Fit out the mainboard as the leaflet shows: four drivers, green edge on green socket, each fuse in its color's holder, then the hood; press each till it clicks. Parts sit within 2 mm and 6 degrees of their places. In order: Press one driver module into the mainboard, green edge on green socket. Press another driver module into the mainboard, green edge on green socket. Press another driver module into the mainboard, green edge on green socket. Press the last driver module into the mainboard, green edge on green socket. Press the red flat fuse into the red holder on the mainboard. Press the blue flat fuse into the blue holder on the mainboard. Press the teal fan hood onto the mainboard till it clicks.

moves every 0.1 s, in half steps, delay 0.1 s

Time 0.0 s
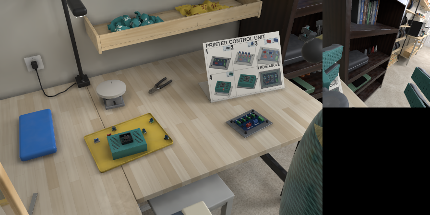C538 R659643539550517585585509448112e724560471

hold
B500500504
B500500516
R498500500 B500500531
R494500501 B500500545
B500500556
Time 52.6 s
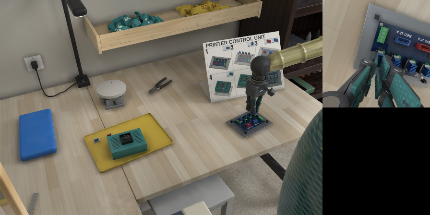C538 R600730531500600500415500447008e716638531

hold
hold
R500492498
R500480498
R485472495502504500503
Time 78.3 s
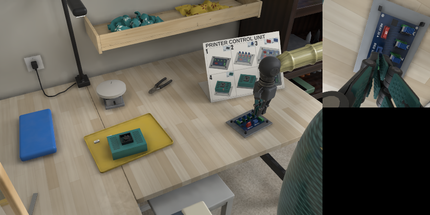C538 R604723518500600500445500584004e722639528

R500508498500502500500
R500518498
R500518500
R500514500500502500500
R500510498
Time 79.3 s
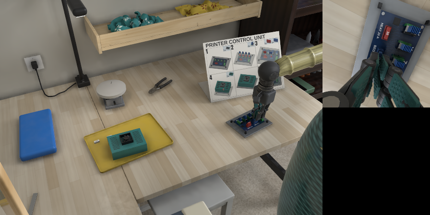C538 R604729518499600500447500585004e720640529

R500516500
R500520500
R500524500
R500522500
hold
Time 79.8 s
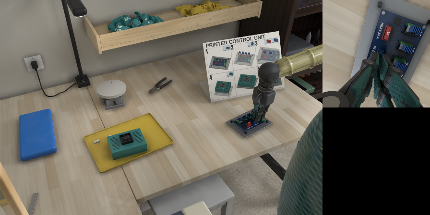C538 R604730518499600500447500585004e720640529

hold
R500512500
R500506498
R500502498
R500498500
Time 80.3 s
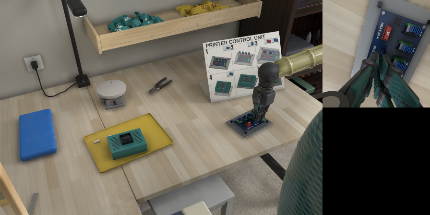C538 R604730518499600500447500585004e720640529

hold
hold
R500498498502500500510
R500498498502500500508
hold
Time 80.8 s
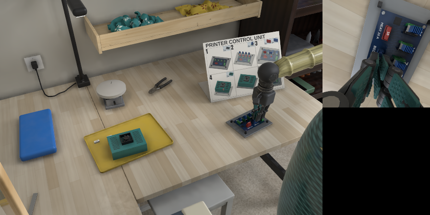C538 R604730518500600500447500585009e720640529

hold
R500492500
R500482500
R489468496500496500540
R467454491502490502540
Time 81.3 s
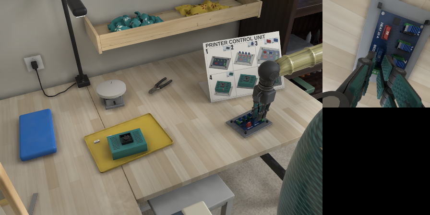C538 R604727518500600500446500584014e720640528

R439450484507486505540
R416456479514482507539e414436528
R403466476519478510500
R399474474519476514500
R397478475520474518500
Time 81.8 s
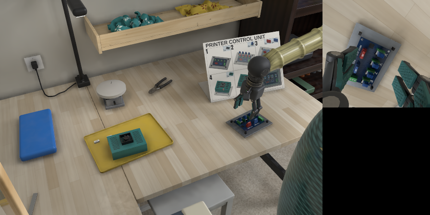C538 R584716513493599511434487574073e703625534

R394482473520472518500
R394486473515472513500e397464514
R392488472510470508500e392468511
R392490474505470505500e391470505
R394490473504470501500e394474502
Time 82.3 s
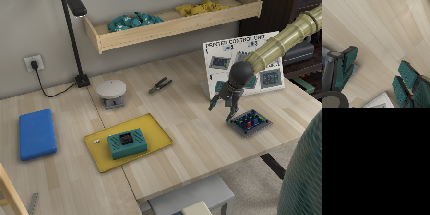C538 R555712507478595521419470551073e673612539

R394492473504470501500
R392492474504468501500
R393494476504468501500
R392496474504470501500
R394498473506470501500
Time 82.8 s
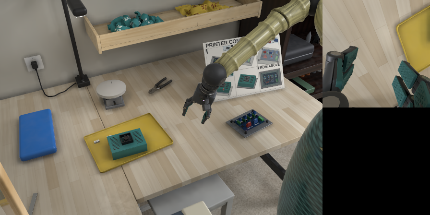C538 R526710500473595517408470525073e643606537

R394498473506470501500e404504483
R394498473504470499500e408512483
R393500476503470497500e405514477
R393502476502472489500e400516472
R395502475498472482500
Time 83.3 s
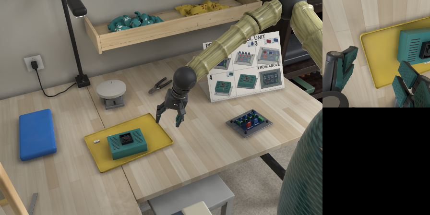C538 R497710493472595513404472498073e616606532

R399504474495474478500
R401506476493476475500
R407508477493478475500
R411510478493480479500
R422510478495484485500
